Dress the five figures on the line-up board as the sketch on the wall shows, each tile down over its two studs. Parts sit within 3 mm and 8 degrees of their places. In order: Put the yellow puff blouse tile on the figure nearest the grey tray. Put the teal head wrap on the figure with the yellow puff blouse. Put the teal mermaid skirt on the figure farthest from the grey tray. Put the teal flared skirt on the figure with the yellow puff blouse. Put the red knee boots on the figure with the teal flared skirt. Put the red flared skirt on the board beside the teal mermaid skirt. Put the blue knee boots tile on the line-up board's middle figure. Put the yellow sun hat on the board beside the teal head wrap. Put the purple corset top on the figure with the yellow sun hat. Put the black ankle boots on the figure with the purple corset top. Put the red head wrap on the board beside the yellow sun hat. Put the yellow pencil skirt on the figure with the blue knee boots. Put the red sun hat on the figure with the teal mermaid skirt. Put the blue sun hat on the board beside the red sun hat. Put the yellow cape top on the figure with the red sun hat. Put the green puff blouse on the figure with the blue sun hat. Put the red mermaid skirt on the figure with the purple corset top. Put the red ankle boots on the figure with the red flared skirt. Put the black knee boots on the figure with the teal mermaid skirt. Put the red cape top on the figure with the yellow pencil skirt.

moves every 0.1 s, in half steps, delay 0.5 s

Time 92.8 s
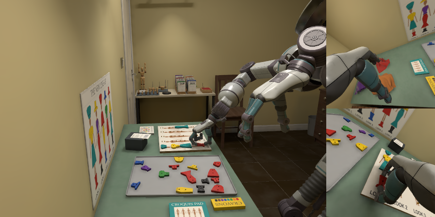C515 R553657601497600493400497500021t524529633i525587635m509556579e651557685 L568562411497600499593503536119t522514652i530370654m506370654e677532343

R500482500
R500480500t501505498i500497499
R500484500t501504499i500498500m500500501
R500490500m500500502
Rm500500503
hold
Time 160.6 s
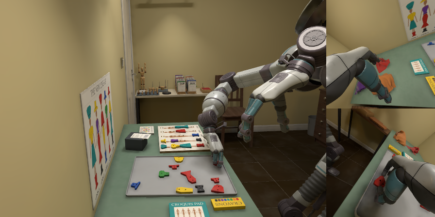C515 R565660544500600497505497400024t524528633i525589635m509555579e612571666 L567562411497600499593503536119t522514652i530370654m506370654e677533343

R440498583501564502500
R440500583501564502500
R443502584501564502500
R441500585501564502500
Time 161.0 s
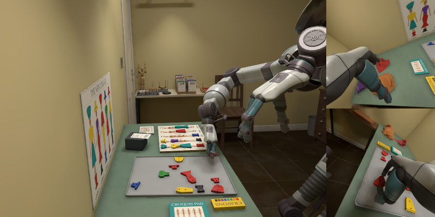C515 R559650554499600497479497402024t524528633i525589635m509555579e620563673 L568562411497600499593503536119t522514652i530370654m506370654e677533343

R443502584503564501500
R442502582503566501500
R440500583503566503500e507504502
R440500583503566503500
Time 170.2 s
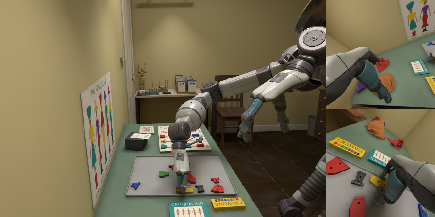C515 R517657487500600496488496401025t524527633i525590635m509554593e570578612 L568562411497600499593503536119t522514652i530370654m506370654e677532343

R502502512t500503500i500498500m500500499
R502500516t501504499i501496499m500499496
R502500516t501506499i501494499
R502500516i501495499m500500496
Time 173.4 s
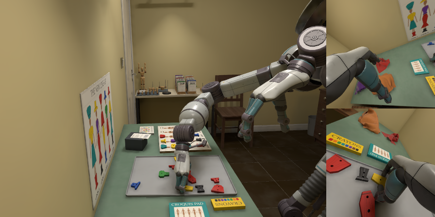C515 R518661491499600496474496403016t525533632i526585634m509554590e573579617 L568562411497600499593503536119t522514652i530370654m506370654e677532343

Rt500505499m500500496
Rm500501497
hold
R502496499
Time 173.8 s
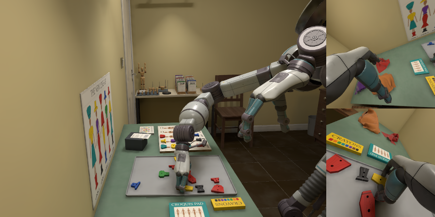C515 R518661492499600496474496404015t525534632i525585634m509554585e573579618 L568562411497600499593503536119t522514652i530370654m506370654e677532343

R501484502
R500464511e497474514
R501448525500498500500t500503499i500497499m500501499
R505448556500496500500t500501499i500498499m500501500
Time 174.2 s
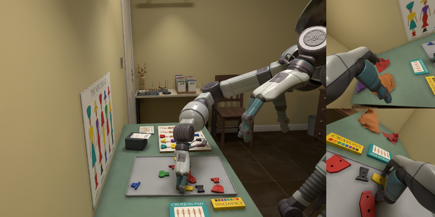C515 R518661492499600496474496404015t524533633i526585634m509554580e573579618 L568562411497600499593503536119t522514652i530370654m506370654e677532343

R505460585500496500500m500500502
R507476608500494500500t500502499e542476583
R508488616499494498500t501503499i501497499e549480582
R508496618499494498500t501504499i501496499m500500499e552486579
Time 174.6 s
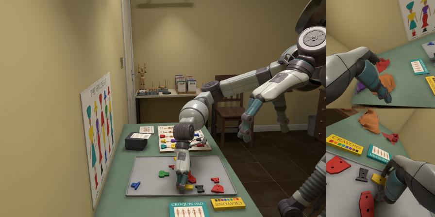C515 R518658492499600496474496403016t524533633i526584635m509555579e573577619 L567562411497600499593503536119t522514652i530370654m506370654e677533343

R508500616499494498500e554492574
R508502616501494497500t500505499i500495499e556492567
R506498617501494497500e556490563
R506500617501494497500m500500499e555488559
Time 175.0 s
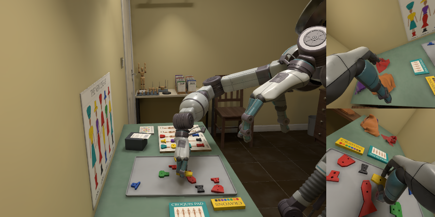C515 R519650507498600496477496403016t524533633i525584635m509555580e578572631 L568562411497600499593503536119t522514652i530370654m506370654e677532343

R508504616500494500500t501506498i501494498e556490556
R506500617500494500500e557490552
R506498617500494500500i501495498e555488548
R508500616501494497500t501505499i501496499e552490543
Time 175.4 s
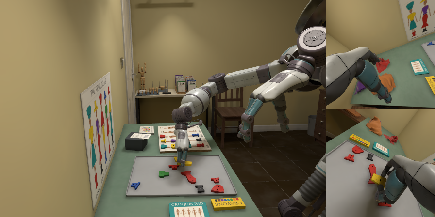C515 R521649530499600496481496402016t525533633i526584635m509555579e589569647 L568562411497600499593503536119t522514652i530370654m506370654e677533343

R508502616501494497500i501495498e550488539
R508502616502494499500t500505499i500496499e549488536
R506498617500494500500t500505498i500495498e546486533
R509502616499492498500i500496498e542488529
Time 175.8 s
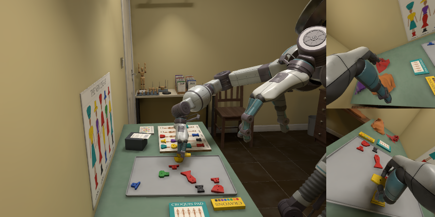C515 R522649554499600496485496401016t524533633i526584635m509555579e601567659 L567561411497600499593503536119t522514652i530370654m506370654e677532343

R506500619501494497500i501495498e537486525
R506500617502494499500t501506498
R505498615502494499500i501494498
R508502616500494500500
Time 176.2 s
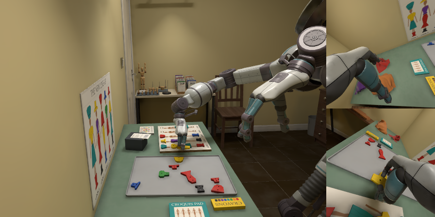C515 R523649577499600496489496401016t525533633i526584635m509555579e611565667 L568561411497600499593503536119t522514652i530370654m506370654e677532343

R506500617500494500500t500506498e524490515
R508502616502494499500e517488511
R506500612502494499500e513492508
R506506600502494499500e508498504
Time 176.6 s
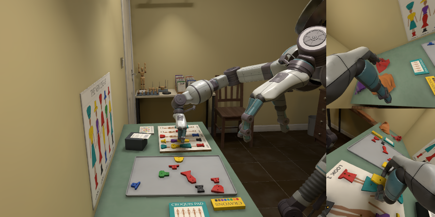C515 R525649604499600496495496400016t525533633i526584635m509555579e621562674 L568561411497600499593503536119t522514652i530370654m506370654e677532343

R504516582e500502500
R502522552502498499500
R501526525t501505498i501495498
R500520506
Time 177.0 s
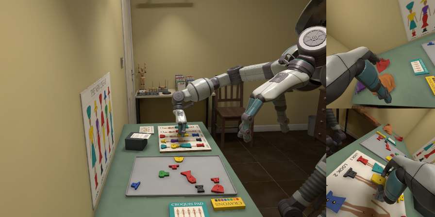C515 R526649627499600496499496400016t525533633i526584635m509555579e626560676 L568561411497600499593503536119t522514652i530370654m506370654e677532343

R500512500t500503499i500498499m500500501
R500504500m500500502
Rm500500503
hold
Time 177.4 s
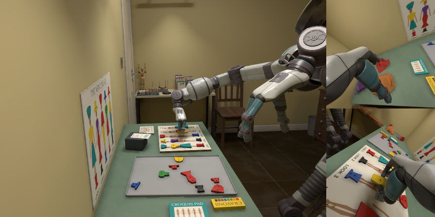C515 R527652642500600496501496400016t524533633i526584635m509555579e626561676 L568562411497600499593503536119t522514652i530370654m506370654e677532343

hold
R500502506
R500502511
R501504508
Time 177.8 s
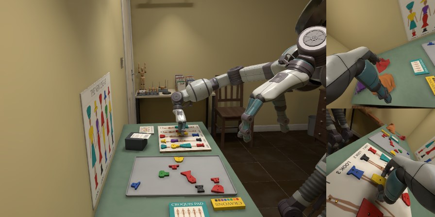C515 R527655642500600496501496400016t525533633i525584635m509555579e626562676 L568562411497600499593503536119t522514652i530370654m506370654e677532343

R499504503
R500506500
R500506500
R500510500
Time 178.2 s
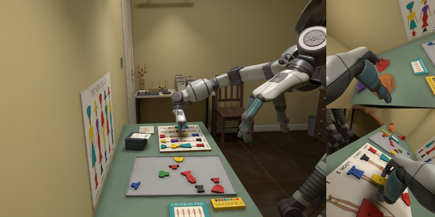C515 R527655642500600496501496400016t524533633i525584635m509555582e626562676 L568562411497600499593503536119t522514652i530370654m506370654e677532343

R500512500
R500514500
R500512500
R500508500
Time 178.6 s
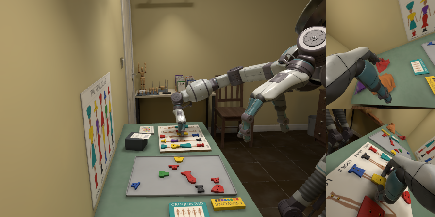C515 R527656644500600496501496400016t524533633i525584635m509555582e625563675 L568562411497600499593503536119t522514652i530370654m506370654e677532343

hold
hold
Rt500502500m500500501
Rt500501500i500499500
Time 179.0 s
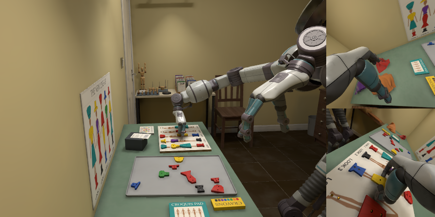C515 R527658644500600496501496400016t524533633i525584635m509555582e625563675 L568562411497600499593503536119t522514652i530370654m506370654e677532343

Rt500499500i500501500m500500499
Rm500500499
Rt500499500i500501500
Rt500498500i500501500
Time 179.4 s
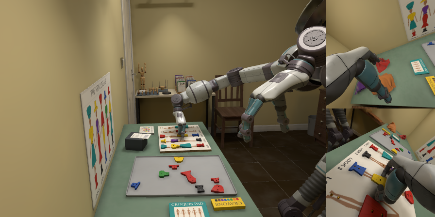C515 R527659643500600496501496400016t524533633i525585635m509555582e625564675 L568562411497600499593503536119t522514652i530370654m506370654e677532343

Rt500497500i499502500
hold
Rt500498500i500501500m500500501
R501490502
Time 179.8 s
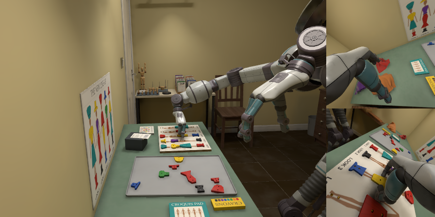C515 R527659644500600496501496400018t524532633i525586635m509555581e625564675 L568562411497600499593503536119t522514652i530370654m506370654e677532343

R500476500t500498500m500500501
R498462488m500499502
R495456468m500499506
R488464436500498500500m500500507e491486499
R482476409m500500507e478494491
